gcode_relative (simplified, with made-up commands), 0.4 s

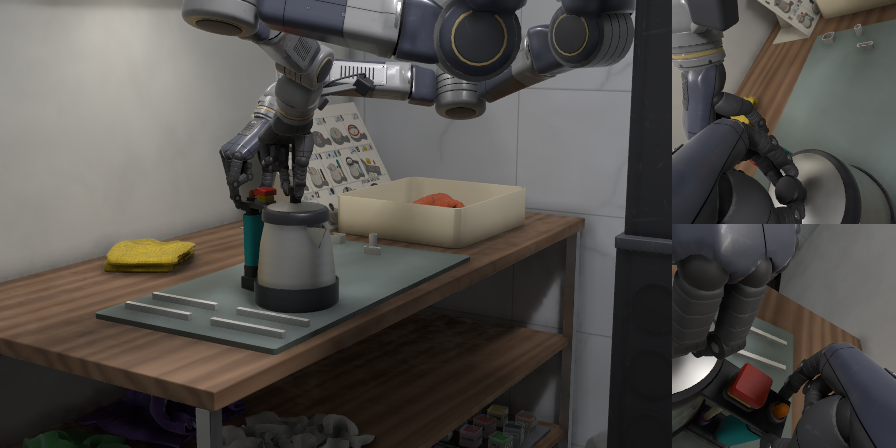R 598 1 166, 0 -1 -100, 28 96 -1, 20, tips 16 22 124, 16 71 125, 6 45 63, -10 43 56, -22 41 51. L 477 35 200, 0 1 -100, -78 63 1, 20, tips 16 -29 124, 24 -64 126, 6 -64 125, -10 -41 58, -21 -41 53. Base. Camera -445 1311 456, 54 -82 -20, -83 -55 -1

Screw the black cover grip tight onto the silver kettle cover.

T1 G91 G1 X0.1 Y-0.1 Z0.0 A0.0 B0.0 C0.0 S4.8
T2 G91 G1 X1.4 Y0.2 Z1.0 A0.0 B-0.4 C-27.2 S5.2
T2 M100 (little) -0.4 -0.9 -0.8
